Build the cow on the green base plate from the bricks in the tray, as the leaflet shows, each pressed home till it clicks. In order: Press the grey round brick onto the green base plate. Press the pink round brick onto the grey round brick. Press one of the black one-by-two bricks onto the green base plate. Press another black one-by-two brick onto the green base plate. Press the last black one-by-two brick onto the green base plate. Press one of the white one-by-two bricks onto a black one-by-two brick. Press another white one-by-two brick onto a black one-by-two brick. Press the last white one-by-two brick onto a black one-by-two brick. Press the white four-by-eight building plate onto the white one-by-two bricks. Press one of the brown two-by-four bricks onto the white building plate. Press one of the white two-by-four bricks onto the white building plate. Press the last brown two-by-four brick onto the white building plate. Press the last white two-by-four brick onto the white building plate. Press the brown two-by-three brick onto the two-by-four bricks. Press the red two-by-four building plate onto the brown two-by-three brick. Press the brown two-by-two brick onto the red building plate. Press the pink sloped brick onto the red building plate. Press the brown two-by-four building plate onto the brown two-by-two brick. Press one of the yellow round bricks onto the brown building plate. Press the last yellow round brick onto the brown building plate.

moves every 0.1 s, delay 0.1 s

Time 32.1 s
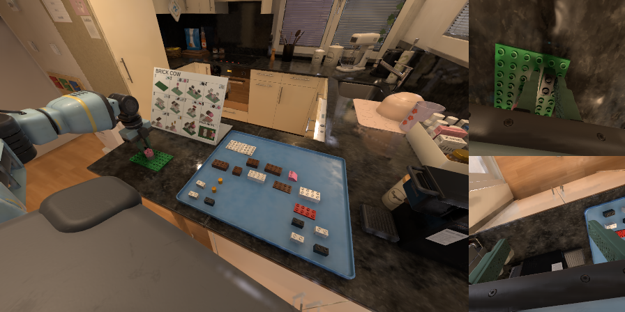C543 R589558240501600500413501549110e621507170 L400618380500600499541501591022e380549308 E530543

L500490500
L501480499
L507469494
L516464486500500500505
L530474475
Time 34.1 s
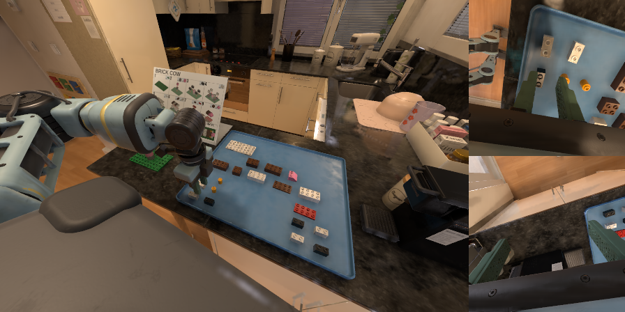C543 R589558240501600500413501549110e621507170 L476605318499600501538499593027e401544325 E530543

L504511496e505501503
hold
hold
L500501500
hold
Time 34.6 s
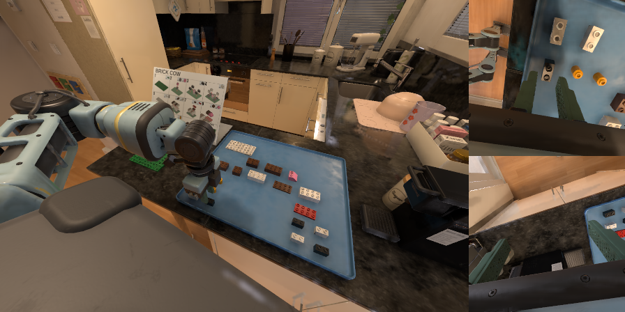C543 R589558240501600500413501549110e621507170 L478609316500600500538500593027e402545326 E530543

hold
L500504501
L500510501500499501500
L500514500
L500516500
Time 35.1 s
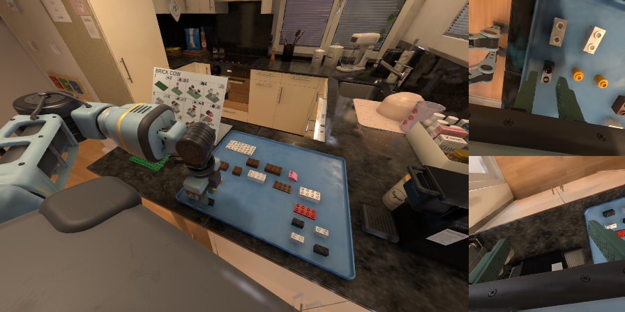C543 R589558240501600500413501549110e621507170 L478612317499600500537500593027e403546326 E530543

L500514500
L500510500
L500506500
L500503500500500500480
L500501500
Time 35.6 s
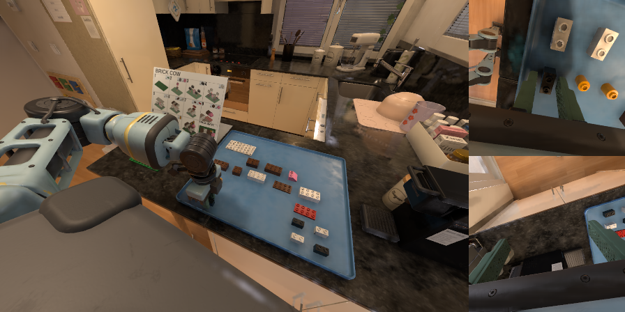C543 R589558240501600500413501549110e621507170 L478617317499600500537500593027e404549327 E530543

hold
hold
L500498500
L500491500
L498481501
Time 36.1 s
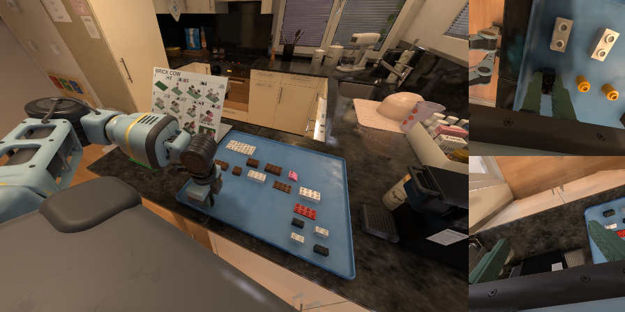C543 R589558240501600500413501549110e621507170 L478617317499600500537500593014e404548326 E530543

L490471507
L479468514
L464477523
L452489531500501500500
L447496534
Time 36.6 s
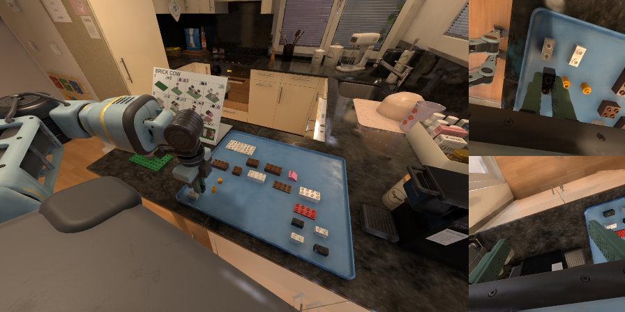C543 R589558240501600500413501549110e621507170 L466604324499600500537500593014e387545316 E530543

L447499535500501500500
L448500534
L448499534
L448499534501501501500
L448499534
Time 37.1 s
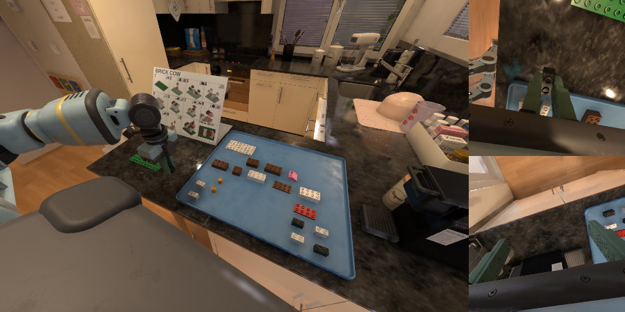C543 R589558240501600500413501549110e621507170 L437603342500600500538501592014e372548300 E530543

L448499534500501500500
L448499534500501500500
L448499534
L449501534501501501500
L454508531
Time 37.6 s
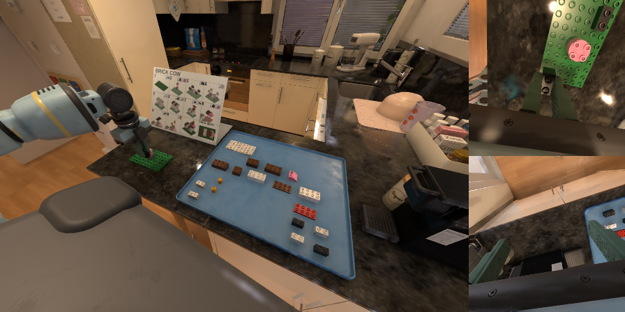C543 R589558240501600500413501549110e621507170 L408602361500600499540501592014e370548295 E530543

L462516526
L478523515
L494524506
L501517501
L501509500
